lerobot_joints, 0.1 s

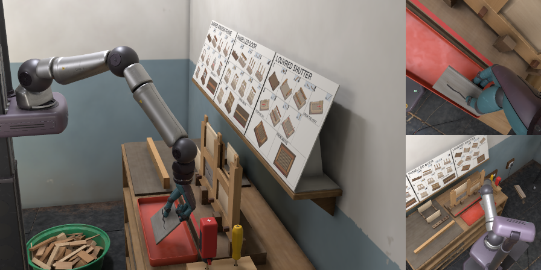R joints 36 77 -18 58 23 52 -54, 446 -393 873, -63 5 -78, 78 0 -63, 9, tips 16 37 124, 22 62 124, 3 62 123, -10 41 66, -21 40 59. Torso joints 840. Camera 156 -1708 1653, 27 90 -35, 96 -28 3
{"j1.pos": 35.6, "j2.pos": 76.6, "j3.pos": -18.1, "j4.pos": 57.5, "j5.pos": 23.1, "j6.pos": 51.9, "j7.pos": -53.9, "grip.pos": 10, "thumb_x.pos": 15.9, "thumb_y.pos": 37.3, "thumb_z.pos": 123.9, "index_x.pos": 22.1, "index_y.pos": 62.1, "index_z.pos": 124.2, "middle_x.pos": 3.5, "middle_y.pos": 61.6, "middle_z.pos": 122.9, "ring_x.pos": -9.7, "ring_y.pos": 40.5, "ring_z.pos": 65.9, "little_x.pos": -21.1, "little_y.pos": 39.5, "little_z.pos": 59.3, "t1.pos": 839.6}

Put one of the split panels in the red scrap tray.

{"j1.pos": 34.5, "j2.pos": 80.7, "j3.pos": -19.8, "j4.pos": 54.1, "j5.pos": 22.5, "j6.pos": 52.9, "j7.pos": -51.7, "grip.pos": 0, "thumb_x.pos": 16.9, "thumb_y.pos": 51.7, "thumb_z.pos": 118.6, "index_x.pos": 21.5, "index_y.pos": 55.6, "index_z.pos": 122.1, "middle_x.pos": 4.1, "middle_y.pos": 55.6, "middle_z.pos": 120.3, "ring_x.pos": -9.8, "ring_y.pos": 40.5, "ring_z.pos": 65.4, "little_x.pos": -20.9, "little_y.pos": 39.6, "little_z.pos": 59.3, "t1.pos": 839.6}
